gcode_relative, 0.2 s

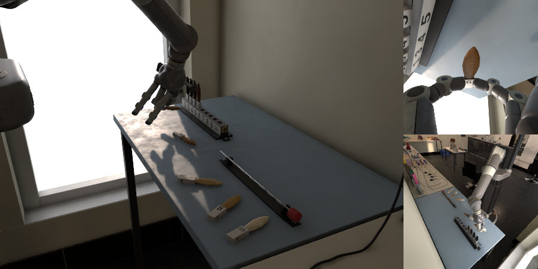R 615 409 55, -13 38 -91, -87 -48 -8, 12, tips 0 -22 158, 30 126 156, 0 14 160, -30 126 155. Camera 130 -786 500, 43 81 -40, 88 -48 -2

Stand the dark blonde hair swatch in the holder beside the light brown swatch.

G91 G1 X3.6 Y-24.5 Z6.8 A-1.9 B-7.1 C3.2 S0.0
